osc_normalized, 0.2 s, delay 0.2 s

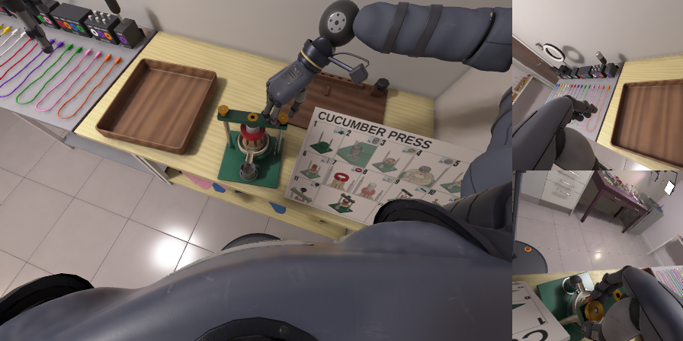R 435 -155 213, 0 -1 -100, -27 96 -1, 33, tips 15 23 125, 24 71 125, 6 71 125, -10 40 66, -21 40 59. L 551 268 431, 1 0 -100, -97 -26 -1, 96, tips 15 12 123, 21 -106 124, 4 -106 125, -13 -107 122, -28 -104 102. Base. Head -12 66. Camera 108 -13 659, 40 -8 -91, -21 -98 0

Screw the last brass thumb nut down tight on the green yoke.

[0.001, -0.004, 0.000, -0.004, 0.006, 0.660, 0.60, 0.000, 0.025, 0.000, 0.000, -0.060, 0.000, 0.000, -0.022, 0.000, 0.000, 0.000, 0.000, 0.000, 0.000, 0.000, 0.000, 0.000, 0.000, 0.000, 0.000, 0.000, -1.00, 0.000, 0.000, 0.000, 0.000, 0.000, 0.000, 0.000, 0.000, 0.000, 0.000, 0.000, 0.000, 0.000, 0.000, 0.000, 0.000, 0.000, 0.000, 0.000, 0.000]
